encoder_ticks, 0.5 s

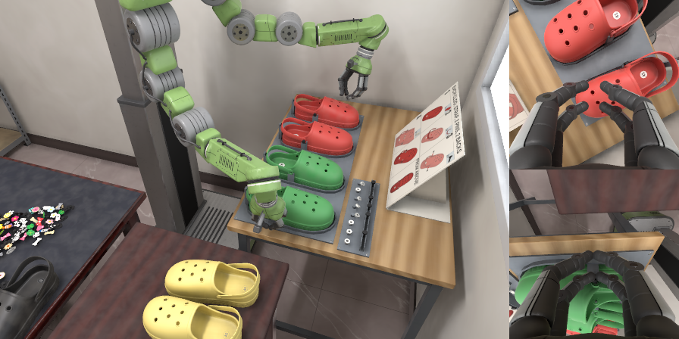R joints 30 -4 51 50 68 -138 -154, 460 -341 50, -4 31 -95, -100 -1 4, 0, tips 18 -8 146, 18 6 146, -18 10 146, -18 -6 145. L joints 17 31 45 21 73 -148 19, 571 289 151, -21 -28 -94, -88 46 6, 16, tips 18 16 147, 18 -16 146, -18 -16 147, -18 16 147. Torso joints 721. Base. Camera 693 -1040 898, -28 70 -66, 94 34 -3
2388,2008,2630,2612,2819,482,291,0,18,-8,146,18,6,146,-18,10,146,-18,-6,145,2238,2398,2557,2287,2877,369,2268,16,18,16,147,18,-16,146,-18,-16,147,-18,16,147,721,0,0,2048

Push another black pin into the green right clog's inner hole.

2387,2007,2630,2612,2819,482,291,19,18,-18,147,18,18,147,-18,18,146,-18,-18,147,2237,2398,2557,2287,2877,369,2269,15,18,16,147,18,-16,147,-18,-16,147,-18,16,147,721,0,0,2048
